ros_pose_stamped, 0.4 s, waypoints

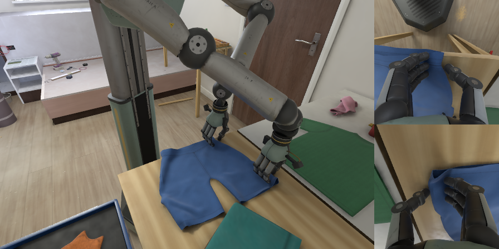R 604 -46 18, 1 -6 -100, -49 -87 5, 29, tips 0 -23 144, 23 23 146, 0 24 146, -23 25 146. L 354 16 19, -2 -6 -100, 49 87 -6, 31, tips 0 26 144, 23 -23 147, 0 -23 146, -23 -24 147. Base. Camera 624 -618 594, -44 67 -59, 84 55 0
right_pose: {position: {x: 0.6039, y: -0.0459, z: 0.0181}, orientation: {x: 0.967, y: -0.253, z: 0.010, w: 0.028}}
right_gripper: {position: 0.0293}
right_thumb: {thumb_x: 0.0000, thumb_y: -0.0231, thumb_z: 0.1439}
right_index: {index_x: 0.0230, index_y: 0.0230, index_z: 0.1462}
right_middle: {middle_x: 0.0000, middle_y: 0.0238, middle_z: 0.1464}
right_ring: {ring_x: -0.0230, ring_y: 0.0247, ring_z: 0.1460}
left_pose: {position: {x: 0.3535, y: 0.0163, z: 0.0189}, orientation: {x: -0.256, y: -0.966, z: 0.033, w: 0.002}}
left_gripper: {position: 0.0312}
left_thumb: {thumb_x: 0.0000, thumb_y: 0.0255, thumb_z: 0.1444}
left_index: {index_x: 0.0230, index_y: -0.0234, index_z: 0.1467}
left_middle: {middle_x: 0.0000, middle_y: -0.0234, middle_z: 0.1465}
left_ring: {ring_x: -0.0230, ring_y: -0.0236, ring_z: 0.1468}
base: {forward: 0.0000, left: 0.0000, turn_left: 0.000}

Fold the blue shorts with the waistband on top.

right_pose: {position: {x: 0.6007, y: -0.0495, z: 0.0132}, orientation: {x: 0.967, y: -0.254, z: 0.016, w: 0.026}}
right_gripper: {position: 0.0215}
right_thumb: {thumb_x: 0.0000, thumb_y: -0.0163, thumb_z: 0.1426}
right_index: {index_x: 0.0230, index_y: 0.0189, index_z: 0.1457}
right_middle: {middle_x: 0.0000, middle_y: 0.0196, middle_z: 0.1455}
right_ring: {ring_x: -0.0230, ring_y: 0.0204, ring_z: 0.1457}
left_pose: {position: {x: 0.3522, y: 0.0139, z: 0.0166}, orientation: {x: -0.255, y: -0.966, z: 0.032, w: 0.002}}
left_gripper: {position: 0.0198}
left_thumb: {thumb_x: 0.0000, thumb_y: 0.0164, thumb_z: 0.1419}
left_index: {index_x: 0.0230, index_y: -0.0171, index_z: 0.1452}
left_middle: {middle_x: 0.0000, middle_y: -0.0178, middle_z: 0.1450}
left_ring: {ring_x: -0.0230, ring_y: -0.0171, ring_z: 0.1453}
base: {forward: 0.0001, left: 0.0007, turn_left: 0.000}
